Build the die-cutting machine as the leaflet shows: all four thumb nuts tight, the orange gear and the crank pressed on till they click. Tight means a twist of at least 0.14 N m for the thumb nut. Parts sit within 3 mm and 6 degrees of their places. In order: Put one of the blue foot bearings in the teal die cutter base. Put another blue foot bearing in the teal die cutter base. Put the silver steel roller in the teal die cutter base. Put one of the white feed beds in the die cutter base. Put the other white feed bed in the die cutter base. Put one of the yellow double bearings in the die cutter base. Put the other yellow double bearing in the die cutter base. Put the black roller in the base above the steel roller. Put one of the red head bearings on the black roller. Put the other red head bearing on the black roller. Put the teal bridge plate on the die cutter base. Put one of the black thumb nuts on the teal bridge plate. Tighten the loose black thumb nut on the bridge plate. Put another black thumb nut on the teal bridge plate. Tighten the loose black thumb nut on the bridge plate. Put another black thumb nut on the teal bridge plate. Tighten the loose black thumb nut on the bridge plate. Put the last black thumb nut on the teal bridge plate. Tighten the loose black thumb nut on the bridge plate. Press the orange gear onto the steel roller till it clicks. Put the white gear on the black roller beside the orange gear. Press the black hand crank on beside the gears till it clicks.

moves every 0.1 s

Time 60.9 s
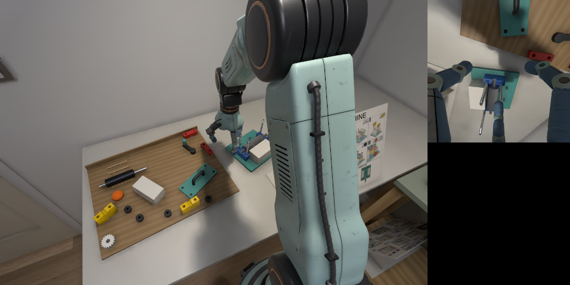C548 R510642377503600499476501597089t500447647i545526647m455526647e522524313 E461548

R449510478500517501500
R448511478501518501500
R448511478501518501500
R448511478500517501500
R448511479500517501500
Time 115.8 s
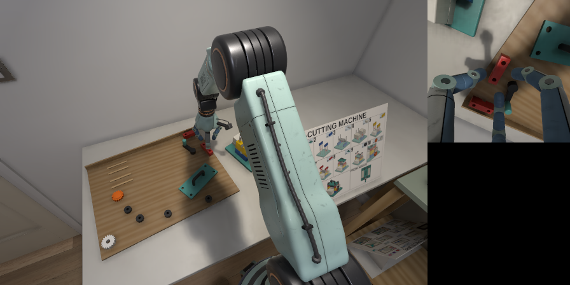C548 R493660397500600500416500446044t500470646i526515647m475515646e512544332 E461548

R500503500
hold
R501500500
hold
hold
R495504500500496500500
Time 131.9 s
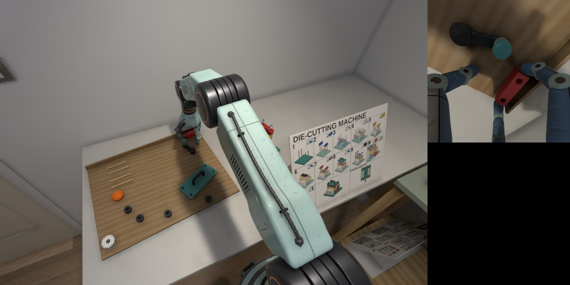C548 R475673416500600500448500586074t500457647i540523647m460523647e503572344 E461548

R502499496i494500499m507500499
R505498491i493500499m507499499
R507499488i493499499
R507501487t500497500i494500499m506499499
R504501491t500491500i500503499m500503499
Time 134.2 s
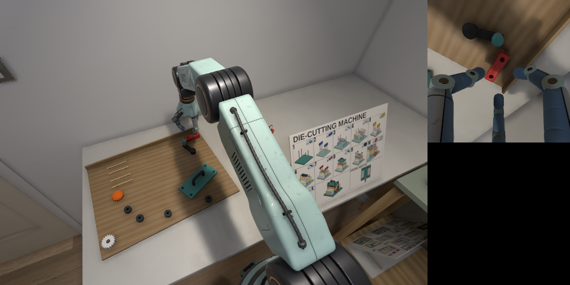C548 R474660417500600500448500586051t500467646i529517646m471517646e504566342 E461548

Rt500501500i499500500m501499500
R500501500t500505499i495497499m505497499
R499506500t500500501i500500501m500500501
R499514500t500501500i498499500m502499500
R500521501500501501500t500499501i500500501m499501501
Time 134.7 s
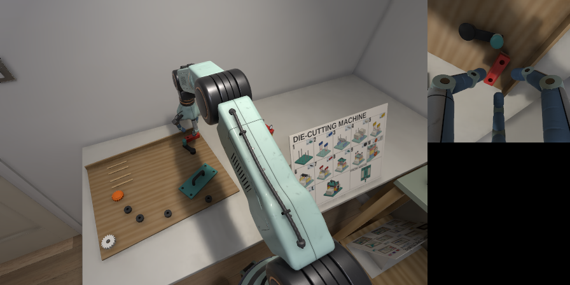C548 R473664417500600500448500586043t500470646i526515646m475515646e504568343 E461548

R500524501t500502500i497499500m503499500
R500521500t500500501i500500501m499500501
R500516500
R500509500t500499500
hold
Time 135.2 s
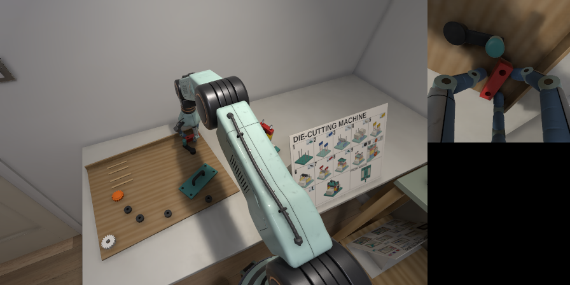C548 R474673417499600500449500586043t500470647i525515647m474514647e503573345 E461548

Ri501500500
Rt500505500i495497500m505498500
hold
Rm505497500
Rt500505500i495497500m505497500
Rt500505500i495497500m505497500
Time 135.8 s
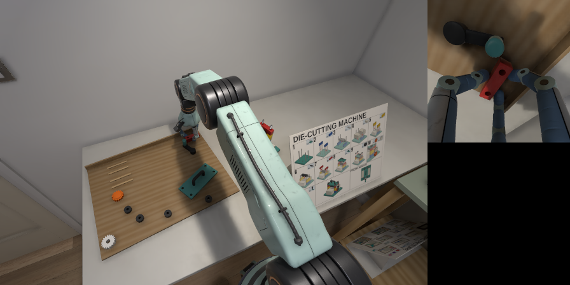C548 R473673417499600500449500586032t500476647i520512647m479512647e503573345 E461548

Rt500505500i495497500m505497500
Rt500499500i499499500m505497500
Ri500500499m506496499
Rt500503499i497498499m503498499
Rt500509497i492495497m505497497
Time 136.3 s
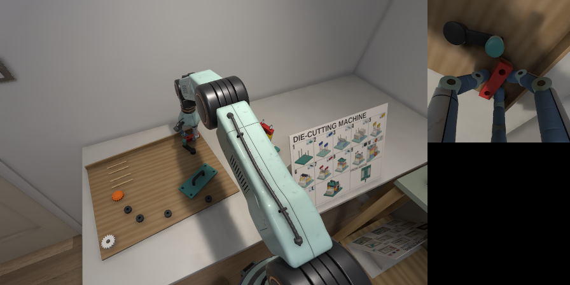C548 R473673417499600500449500586025t500476647i517510647m485509647e503573345 E461548

Rt500511496i490494496m506495496
Ri492494496
Rt500508497m506494496
Rm504495497
hold
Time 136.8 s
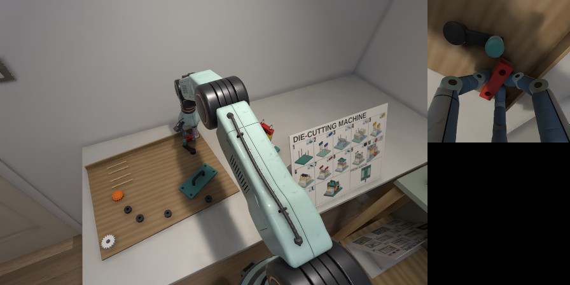C548 R473673417499600500449500586018t500478647i511509645m488509645e503573345 E461548

hold
R500491500
R501481499
R504471498500503500500i498494498m502495498
R510466495500507500500
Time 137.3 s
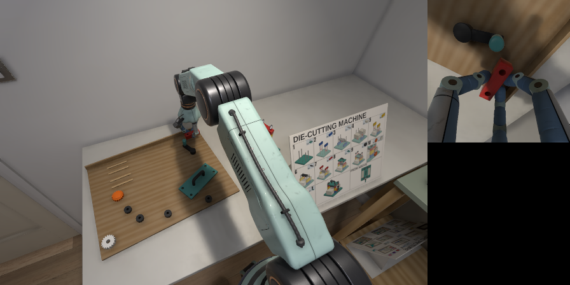C548 R474666417499600500451499587018t500478647i511509645m489509645e504568343 E461548

R521469490499515500500
R531477486499522500500i496495498m504495498
R536481483499526501500
R538481482498527501500
R539481482498528500500
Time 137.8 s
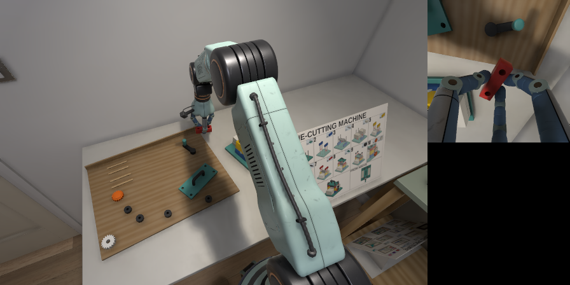C548 R490652409498600500488500599018t500478647i511509645m489509645e513549336 E461548

R539481482498528500500
R539481482498528501500
R539481482498528501500
R539481482497528500500
R538481482497528500500
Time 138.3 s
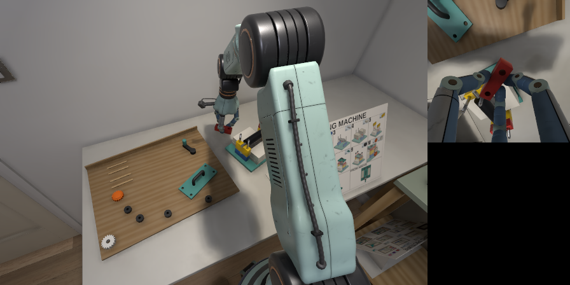C548 R511642399495600498540504591018t500478647i511509645m489509645e524535327 E461548

R538482483497527500500
R537483483497526500500
R531491485498522499500
R524501488498517499500
R513511494498510500500
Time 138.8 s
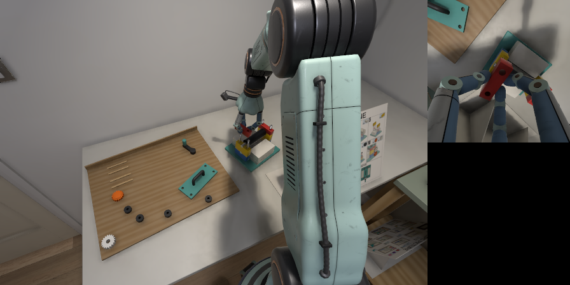C548 R529636391494600497575507565018t500478647i511509645m489509645e531527320 E461548

R505517498499504500500
R501513500
hold
hold
hold
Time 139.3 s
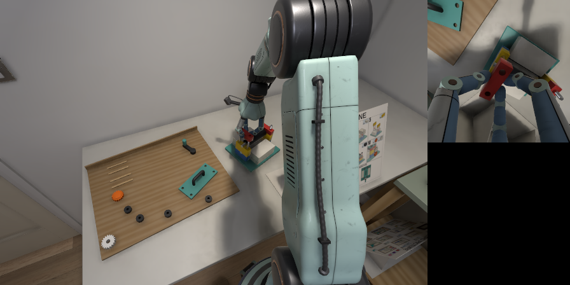C548 R530641390493600496578508562018t500478647i511509645m489509645e532529322 E461548

R500501500502500499500
R500503500503500499500
R500505499502499499500
R500506500
R500506500
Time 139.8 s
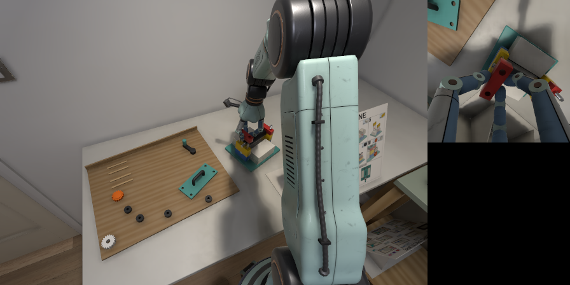C548 R530643390495600499577505563018t500478647i511509645m489509645e531529322 E461548

R500505500
R500505500
R500505500
R500504500
hold
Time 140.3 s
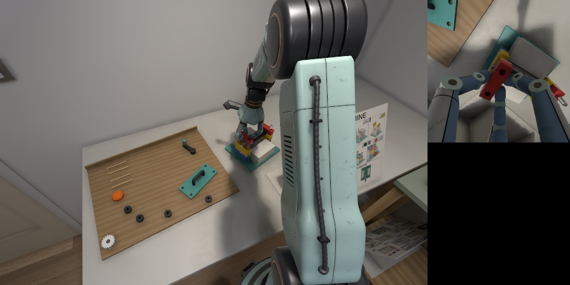C548 R530646390495600499577505563018t500478647i511509645m489509645e531530323 E461548

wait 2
R500500500
R500502500
R500504500
R500504500i497494497
R500505500
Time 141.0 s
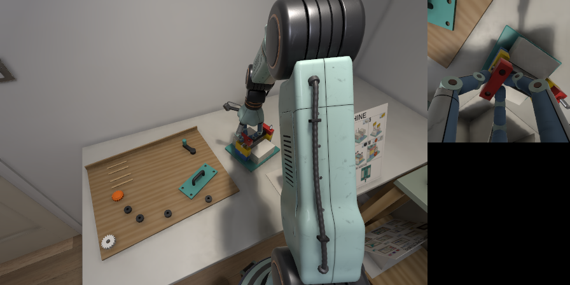C548 R530647390495600499577505563018t500478647i511509645m489509645e531530323 E461548

R500505500
R500505500
R500505500
R500505500
R500505500
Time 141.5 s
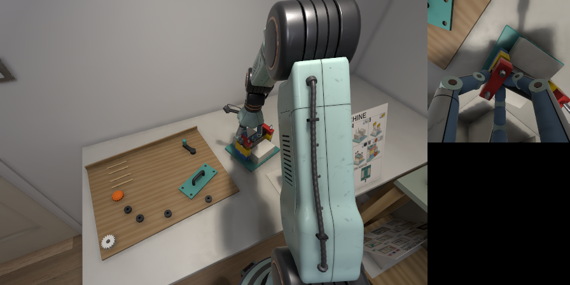C548 R530650390495600499577505563018t500478647i511509645m489509645e531531325 E461548

R500506500
R500506500
R500500500
hold
hold
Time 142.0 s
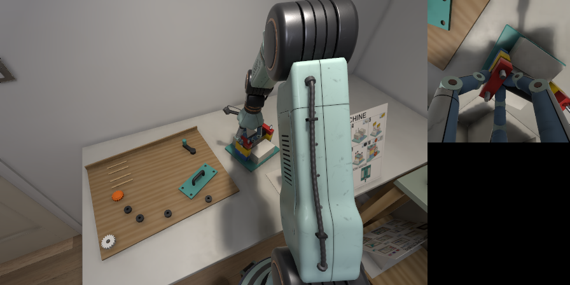C548 R530651390495600499577505563018t500478647i511509645m490509645e531532325 E461548

hold
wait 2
Ri497496498
Rt500504499i499498499m501498499
Rt500499500i501500500m499500500
Rt500498500i502501500m498501500
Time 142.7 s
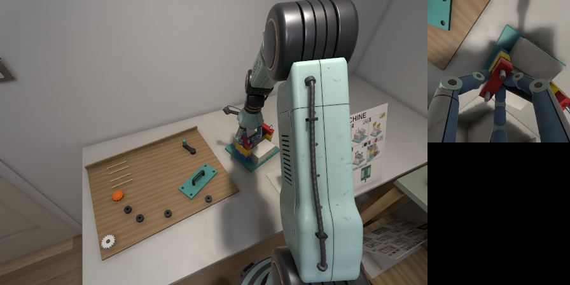C548 R530651390495600499577505563020t500476647i511510645m489510645e531532325 E461548

Rt500496499i504502500m496502500
Rt500492500i512505501m488506501
Ri513505501m488505501
Rt500498500i510503501
Ri505501501m495501501
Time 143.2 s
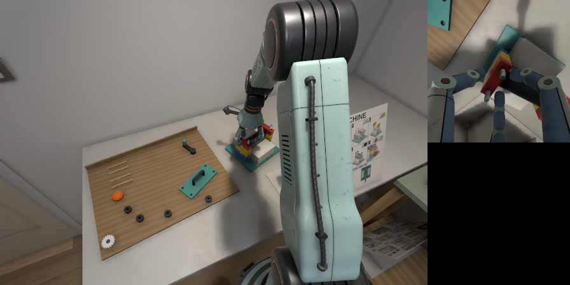C548 R530651390495600499577505563042t500469647i524515646m477515646e531532325 E461548

R500499500
R500498500
R500498500t500501500
hold
hold
R500498500
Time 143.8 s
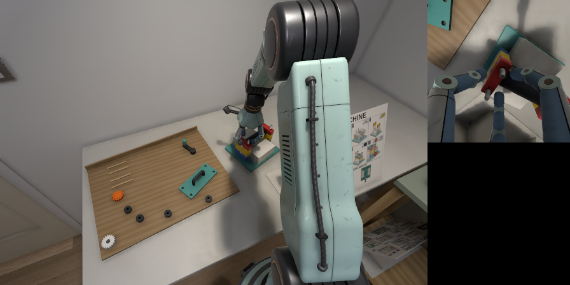C548 R530651390495600499577505563042t500471647i525515647m475515647e531532325 E461548

R500491500
R499483500500501500500
R496474497500504500500
R491471494500508499500
R483485488499515499500
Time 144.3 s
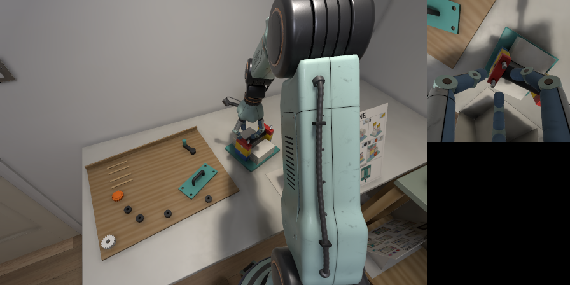C548 R528640389495600500581504558042t500471647i525515647m475515647e530527319 E461548

R475501482499522499500t500504500i496498500m503497500
R470510479499526499500t500504499i496497499m504497499
R467513478499528499500t500503500i497498500m503498500
R467514478499529499500t500503499i497498499m504498499
R467514477500529499500t500499500i501500500m499500500
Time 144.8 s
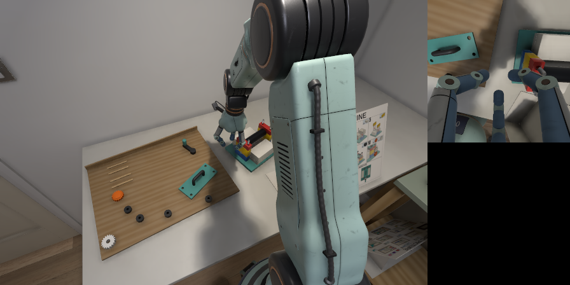C548 R512645378497600500599503514033t500475646i521512646m479512646e523524314 E461548

R467514477500529499500t500500501i500500501m500500501
R467514477499529499500t500500501
R467514477499529499500
R467514478500529499500
R470513479500527499500
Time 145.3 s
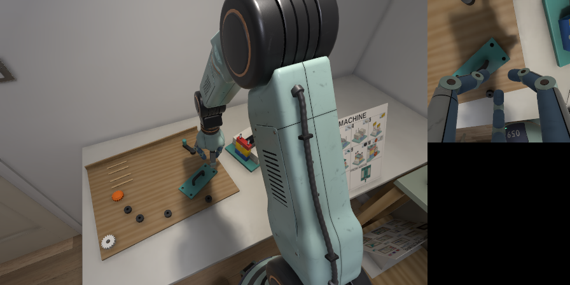C548 R494652366500600500592500460033t500476647i522512647m479512647e515525312 E461548

R474511481500524500500
R480509486500519500500
R487506491500512500500
R493503496
R498500499500502500500
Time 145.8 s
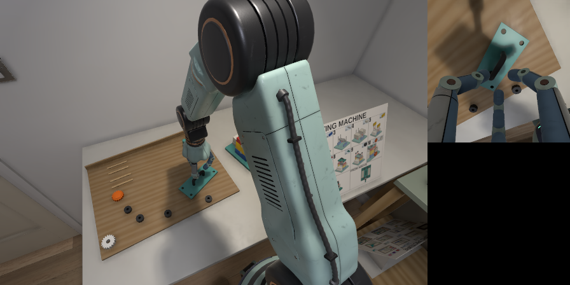C548 R485657359500600500576500435033t500476647i522512647m479512647e510526311 E461548

hold
R500500500
R500501500
R501507499500499500500
R501514499
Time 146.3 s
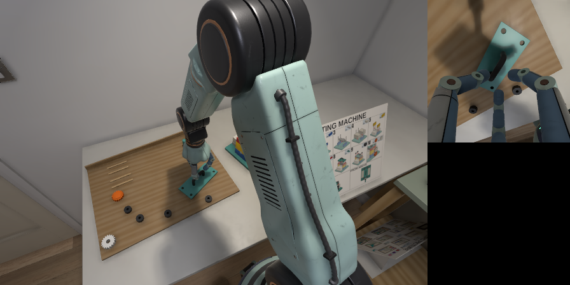C548 R485659359500600500576500435033t500476647i522512647m479512647e509527312 E461548

R500520499500499501500
R500522499500499501500
R501519499
R500513499
R500507500
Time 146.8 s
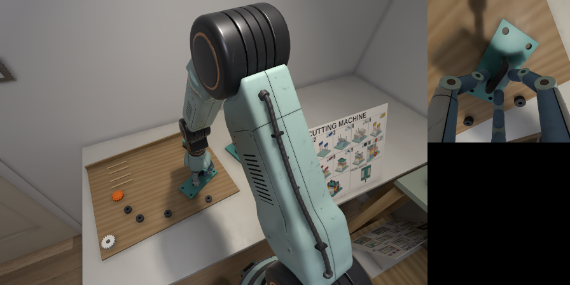C548 R485668359500600500577500436033t500476647i522512647m479512647e506532317 E461548

R500502500
hold
Rt500506500i495497500m506497500
hold
Rt500506499i494497499m506497499
Rt500506499i494497499m506497499
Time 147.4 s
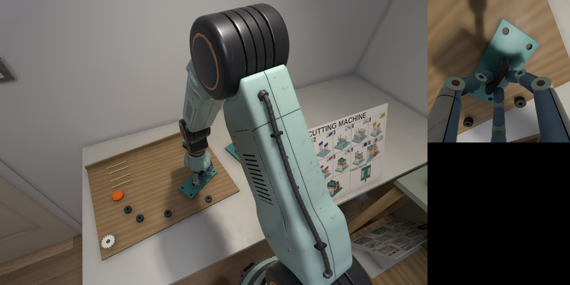C548 R485668359500600500577500436022t500481647i517510647m484510647e506532317 E461548

Rt500506500i495497500m505497500
Rt500500499i496497500m504497500
Rt500499500i495497500m505497500
Rt500499499i495497499m505496499
Ri495497499m505496499
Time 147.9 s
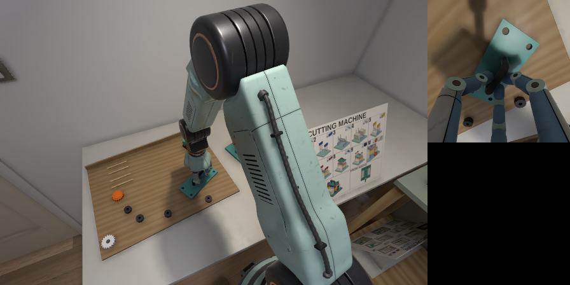C548 R485668359500600500577500436013t500482647i511507647m490507647e506532317 E461548

Ri495496499m505496499
Ri495497500m505496500
Ri495497500
Rt500504498i496497497m505497497
Rt500511496i489493492m512492491
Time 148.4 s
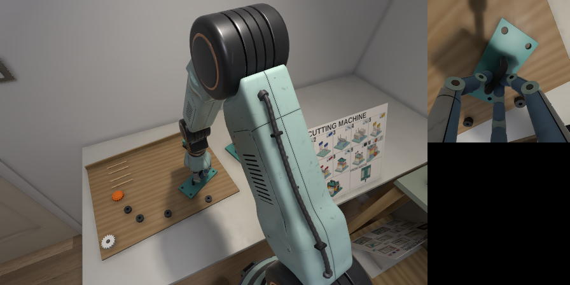C548 R485668359500600500577500436008t500481647i507505648m493505648e506532317 E461548

Rt500516492i482489486m519488485
Rt500517491i481488485m520488484
Rt500517492i481489486
Ri481489486
Rt500510495m519492487
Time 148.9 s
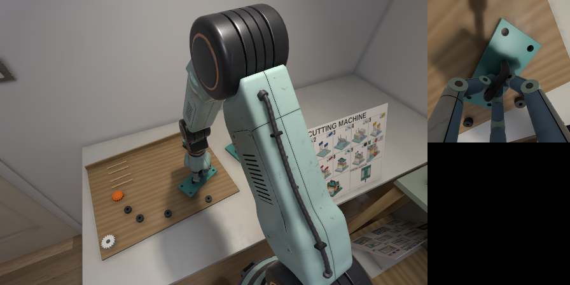C548 R485668359500600500577500436000t500489644i506500645m495500645e506532317 E461548

hold
Rt500494503i498502502m501502502
Rt500496502i499502500m501502500
Rt500495501i502504500m498504500
Rt500494501i509507500m491507500
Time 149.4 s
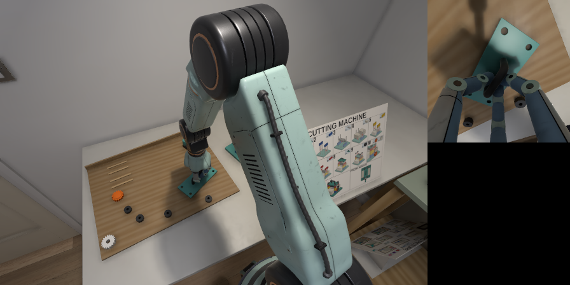C548 R485668359500600500577500436006t500483646i507503646m493503647e506532317 E461548

Rt500493500i514509500m486509500
Rt500494500i514508500m486508500
Ri509505500m491505500
Ri504502500
hold
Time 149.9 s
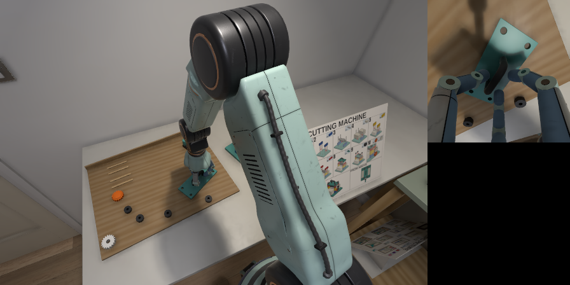C548 R485668359500600500577500436034t500475647i522512646m479513647e506532317 E461548

hold
hold
R500495500
R500488500
R500481500
R500478500
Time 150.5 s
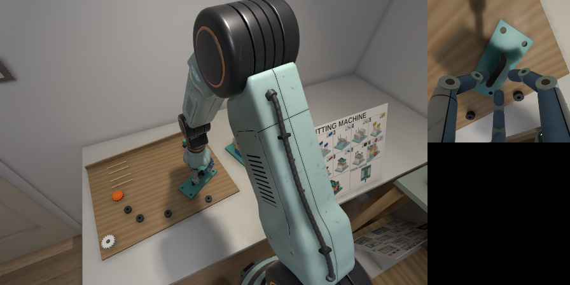C548 R485662359500600500577500436034t500475647i522512646m478513647e508530315 E461548

R500480500
R500485500
R500492500
hold
hold
hold
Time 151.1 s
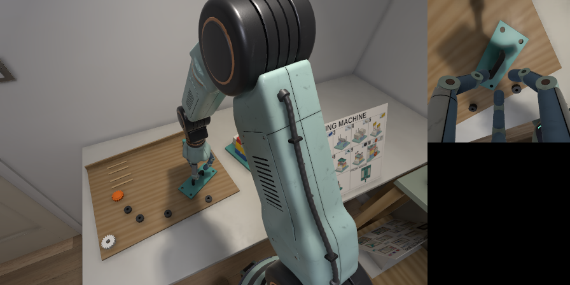C548 R485657359500600500577500436034t500475647i522512646m478513647e510526311 E461548

R500507500
R499514501500500499500
R499520501
R499522501500499500500
R499519500
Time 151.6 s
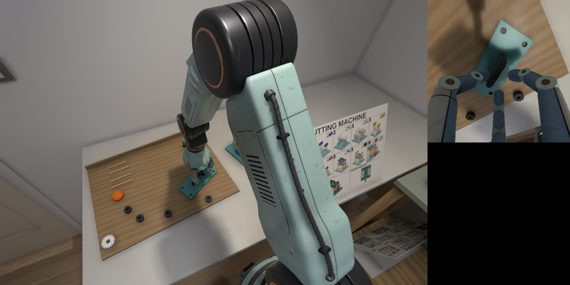C548 R485665359501600500577499436034t500475647i522512646m478513647e507531316 E461548

R500513500
R500506500
R500502500
hold
Rt500505500i496498500m504497500
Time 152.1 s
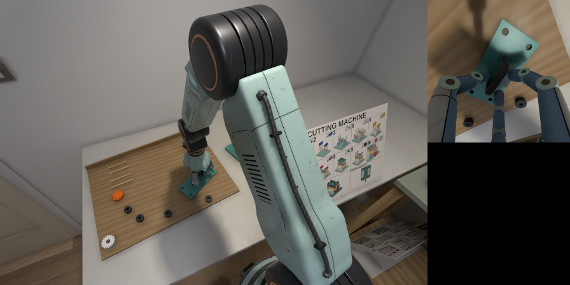C548 R484668359500600500577500437034t500475647i522512646m479513647e506533318 E461548

hold
Rt500505500m504497500
Rt500505500i496498500m505498500
Rt500505500i496498500m505498500
Rt500505500i496498500m505498500
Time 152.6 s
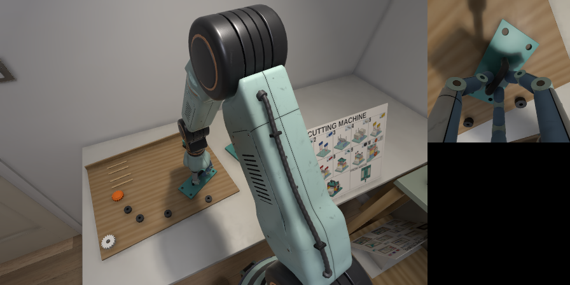C548 R484668359500600500577500437019t500483647i516509646m485509647e506533318 E461548

Rt500500499i496498500m505497500
Rt500499500i496498501m505497500
Ri496497500m505496499
Ri496497500m505496499
R500500500i495496499m505496499
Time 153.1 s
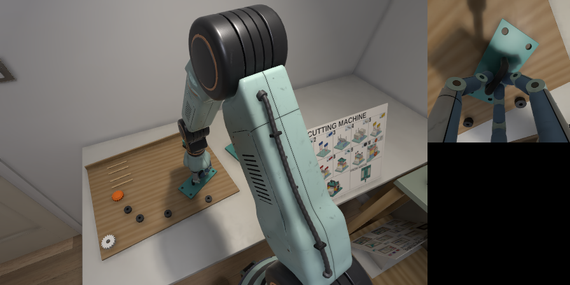C548 R484668359500600500577500437012t500482647i511507647m491506647e506533318 E461548

Ri495497499m505496499
Rt500501499i495497499m505496499
Ri495497499
Rt500503499i497498499m502498499
Rt500509497i492495495m508494494
Rt500515494i485491490m516490489
Rt500519491i480488485m521487484
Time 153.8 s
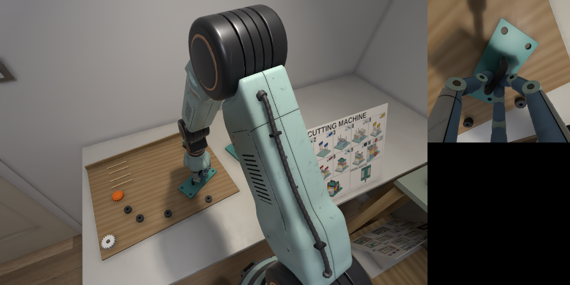C548 R484668359500600500577500437006t500482647i506504646m494504647e506533318 E461548

hold
hold
hold
hold
Rt500493502i509508501m490508501
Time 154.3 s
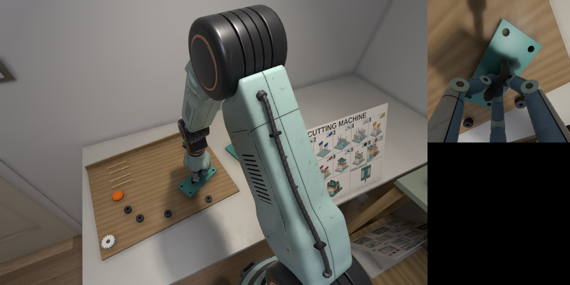C548 R484668359500600500577500437000t500489644i506500645m495500645e506533318 E461548

Rt500486502i516512501m483512501
Rt500486502i515511502
Rt500490501i512508502m487508501
Rt500497501i505503501m495503501
Rt500499500
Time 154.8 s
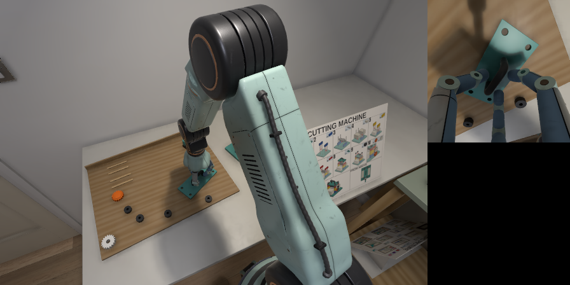C548 R484668359500600500577500437035t500474647i521513647m478513647e506533318 E461548

Rt500501500
Rm501500500
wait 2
R500495500
R500488500
R500481500
